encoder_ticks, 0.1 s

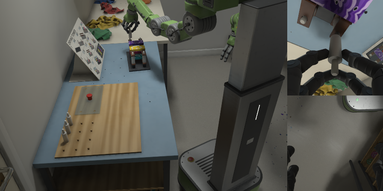R joints 24 -33 51 100 105 164 -9, 338 -311 22, 0 0 -100, 0 100 0, 126, tips 18 -74 147, 18 74 147, -18 74 147, -18 -74 147. L joints 3 55 17 41 145 106 59, 789 233 184, 41 4 -91, -10 100 0, 16, tips 19 16 146, 18 -17 146, -18 -6 143, -18 6 143. Torso joints 685. Base. Camera -830 936 887, 73 -35 -58, -47 -88 -5
2321,1669,2630,3190,3247,3919,1950,126,18,-74,147,18,74,147,-18,74,147,-18,-74,147,2077,2671,2237,2509,3700,3257,2722,16,19,16,146,18,-17,146,-18,-6,143,-18,6,143,685,0,0,2048

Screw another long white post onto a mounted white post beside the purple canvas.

2321,1669,2630,3190,3247,3919,1950,126,18,-74,147,18,74,147,-18,74,147,-18,-74,147,2081,2668,2232,2512,3710,3246,2722,2,19,5,143,18,0,140,-18,-1,141,-18,1,140,685,0,0,2048
